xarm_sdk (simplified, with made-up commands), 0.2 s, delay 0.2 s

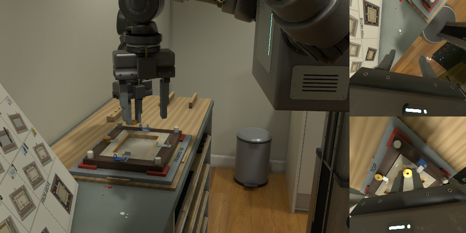R 483 -136 86, 0 0 -100, -76 -65 0, 22. L 397 250 235, 0 0 -100, -96 -28 0, 64. Base. Camera 300 968 472, 5 -95 -32, -100 -5 1
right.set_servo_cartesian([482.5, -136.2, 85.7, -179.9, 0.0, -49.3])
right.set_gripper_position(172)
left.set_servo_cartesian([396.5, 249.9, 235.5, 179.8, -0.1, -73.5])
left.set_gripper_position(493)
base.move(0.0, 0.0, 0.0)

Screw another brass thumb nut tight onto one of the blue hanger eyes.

right.set_servo_cartesian([473.2, -21.3, 95.8, -180.1, 0.0, -4.3])
right.set_gripper_position(0)
left.set_servo_cartesian([396.5, 249.9, 235.8, 179.8, -0.1, -73.5])
base.move(0.0, -0.1, 0.0)
